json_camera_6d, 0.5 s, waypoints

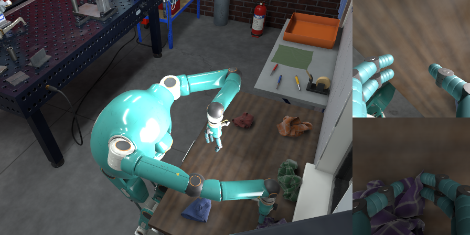R 382 444 1355, 5 71 70, 42 -65 63, 23, tips 0 -19 143, 12 20 145, -12 21 145. L 183 133 1501, 4 71 70, 42 62 -66, 49, tips 0 34 145, 12 -33 147, -12 -33 147. Base. Camera 2078, -4 -71 -70
{"right": {"position": [0.382, 0.444, 1.355], "rotation": [-0.906, -0.264, 0.332, 0.421, -0.651, 0.632], "gripper": 0.023, "thumb": [0.000, -0.019, 0.143], "index": [0.012, 0.020, 0.145], "middle": [-0.012, 0.021, 0.145]}, "left": {"position": [0.183, 0.133, 1.501], "rotation": [0.907, -0.323, 0.270, 0.419, 0.624, -0.660], "gripper": 0.049, "thumb": [0.000, 0.034, 0.145], "index": [0.012, -0.033, 0.147], "middle": [-0.012, -0.033, 0.147]}, "base": [0.000, 0.000, 0.000]}

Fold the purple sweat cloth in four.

{"right": {"position": [0.382, 0.444, 1.355], "rotation": [-0.906, -0.263, 0.332, 0.421, -0.652, 0.631], "gripper": 0.008, "thumb": [0.000, -0.014, 0.143], "index": [0.012, 0.015, 0.145], "middle": [-0.012, 0.014, 0.145]}, "left": {"position": [0.183, 0.133, 1.501], "rotation": [0.907, -0.323, 0.270, 0.419, 0.624, -0.660], "gripper": 0.050, "thumb": [0.000, 0.034, 0.145], "index": [0.012, -0.032, 0.147], "middle": [-0.012, -0.033, 0.147]}, "base": [0.000, 0.000, 0.000]}
